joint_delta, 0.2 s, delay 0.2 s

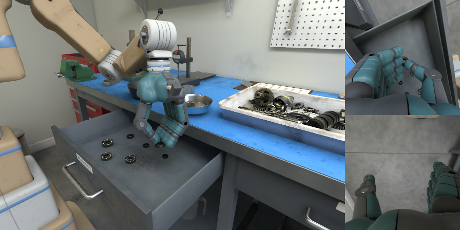R joints 51 13 52 14 -101 -83, 661 -241 141, 0 0 -100, 0 100 0, 156, tips 0 -96 181, 43 93 184, 14 93 184, -14 93 184, -43 93 184. L joints 17 36 102 -137 108 -98, 488 369 154, 9 -10 -99, -38 -92 5, 3, tips 0 20 179, 43 -9 183, 14 -9 183, -14 -9 183, -43 -9 183. Torso joints 555. Camera 832 47 422, -62 67 -40, 74 68 -1

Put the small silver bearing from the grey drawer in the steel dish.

R500500500500501500500 L502630540632494714497t500476489i500510495m500510495r500510495l500509495
